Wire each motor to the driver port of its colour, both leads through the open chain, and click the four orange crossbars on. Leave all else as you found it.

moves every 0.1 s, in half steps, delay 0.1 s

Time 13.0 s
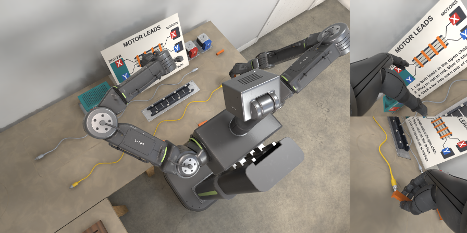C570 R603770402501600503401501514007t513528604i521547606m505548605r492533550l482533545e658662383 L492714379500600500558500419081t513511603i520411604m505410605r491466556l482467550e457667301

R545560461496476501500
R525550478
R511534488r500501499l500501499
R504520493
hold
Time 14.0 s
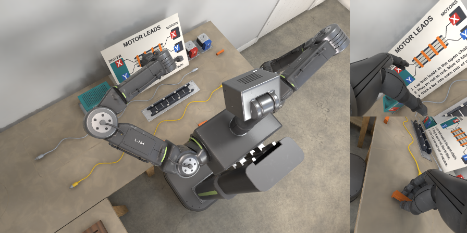C570 R612782395501600500400501497007t513528604i521547606m505548605r491536547l482535543e659669387 L492714379500600500558500419081t513511603i520411604m505410605r491466556l482467550e457667301

R499498498t501506499i499496499m500497499 L494502494t500495501i500508501m500506500
Rt499500500i500499500m500499500 L482508489499502498500t500489501i500514501m500511500e496496480
R499494498t500499500i500501500m500501500 L459516477499504496500t500489501i500514501m500512500e483512457
R499494498t500499500i500502500m500502500 L435528463500506494500t500487500i500511500m500512500
R499486498t500499500i500503500m500503500 L405540449500508492500t500488500i500511500m500512500
R499474496t500498500i500503500m500503500 L381550438500512487500t500489500i500504500m500511500
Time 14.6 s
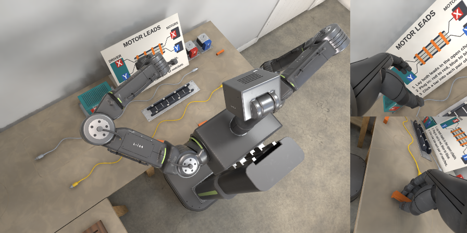C570 R612782395501600500400501497011t513525605i521549606m505550605r491536547l481535543e659669387 L486717376502600499556498417057t513496605i520428606m505425605r491466556l482467550e455669296

R499460498t500492500i500511500m500509500r500499503l501498502 L365558428498514486500t500495500i500504500m500505500
R498446501502500501500t500487500i499515500m500513500l500499502 L357564422498514486500t500496500i500502500m500504500e474582366
R493438511507504502500t500490500m500512500r501498504l500499505 L355564421498514488500t500493499i500506499m500503499r500500499l500500499
R484434524512508507500r500499504l500499504 L353564421500514487500t500499500i500501500m500501500r501500500
R473436542520516511500r500500503l500500502 L353564421500514487500t500493499i500504499m500504499r500500499
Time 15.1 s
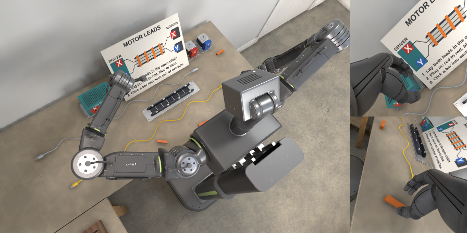C570 R611773396500600502400500498037t512514605i520564606m505564606r492534551l481534546e656661384 L461728364511599498548493413037t513485604i520436605m505435605r492466555l482467550e448684273

R460438560530522516500r500500503l501500501 L353566421500514487500t500502500i500498500m500499500r500500501
R452440575537526520500l501500501 L353566421498514488500m500499500
R446442585542530523500r500500502 L353564421498512488500l501500501
R443446586542532523500l500500501 L353564421498512488500e504524478
R435452582540532521500r500500501l500500501e612674441 L353564423498512488500e497516497
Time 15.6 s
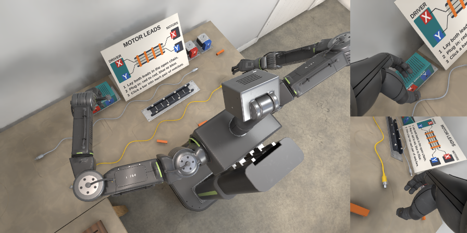C570 R603762409492597523401489512040t512513605i520565606m505565606r492534555l482533549e665661373 L433741349520598496539488409039t513486604i520435605m505434605r492466556l482467550e449695257

R423464569531534518500l500500501e583696477 L357562420500512492500r500500499e497514509
R409480557521538513500 L360562417499508498500e493514517
R391496541506542506500 L364558410498502509500
R380512526494548502500 L368556402499494519500
R372524512487552498500 L374554396498488528500
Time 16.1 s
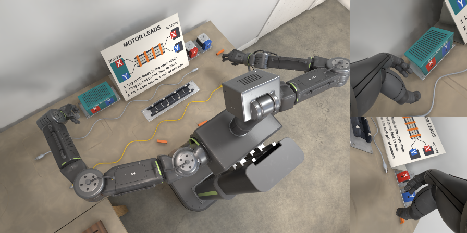C570 R588758421491592538408478533040t512513605i520565606m505566606r492534555l482533550e679693369 L405753334524597494534486407040t513487604i520434605m505434605r492466555l483467550e448698258

R369532502480554498500 L377552391498484534500
R367536496479554498500 L380552388497482539500
R367540495476554497500e325558647 L382552385498480540500
R373544495476552497500e318548622 L384552387498480540500
R381546494478548496500 L390552393497480539500
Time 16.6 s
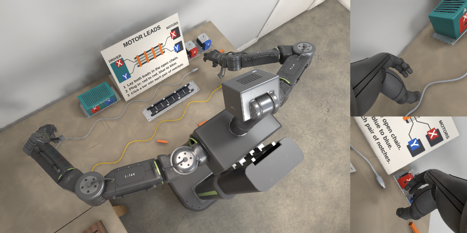C570 R564764422504597525425486565040t512513605i520565606m505566606r492534555l482533550e657708399 L381763314503600495546494411040t513487604i520434605m505434605r492466555l483467550e449703255

R398548495480540498500 L403554406498482534500
R423548494485530498500 L423552425498486528500
R448542495489522499500e418520525 L446546447498490521500
R474532497e450510513 L470536469
R489522499 L487524485
